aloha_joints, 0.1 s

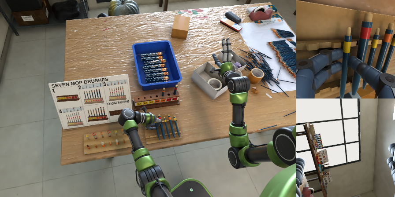R joints 25 4 131 0 -70 0, 598 -462 1160, 88 -41 26, -23 11 97, 126, tips 0 -75 146, 12 74 147, -12 74 147. L joints -13 29 59 67 -100 83, 553 -53 795, -19 -42 -88, -36 -81 47, 5, tips 0 11 145, 12 -11 147, -12 -11 146. Torso joints 583. Base. Camera 195 296 1912, 41 -32 -85, -57 -82 3
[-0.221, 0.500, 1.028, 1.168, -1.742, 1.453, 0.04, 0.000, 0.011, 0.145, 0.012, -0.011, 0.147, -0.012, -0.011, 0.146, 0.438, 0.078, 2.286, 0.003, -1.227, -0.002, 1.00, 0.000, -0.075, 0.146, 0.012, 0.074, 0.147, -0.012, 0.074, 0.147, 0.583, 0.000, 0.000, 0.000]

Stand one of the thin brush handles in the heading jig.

[-0.222, 0.464, 1.158, 1.171, -1.738, 1.495, 0.00, 0.000, 0.001, 0.140, 0.012, -0.004, 0.143, -0.012, -0.003, 0.143, 0.438, 0.078, 2.286, 0.003, -1.226, -0.003, 1.00, 0.000, -0.075, 0.146, 0.012, 0.074, 0.147, -0.012, 0.074, 0.147, 0.583, 0.000, 0.000, 0.000]
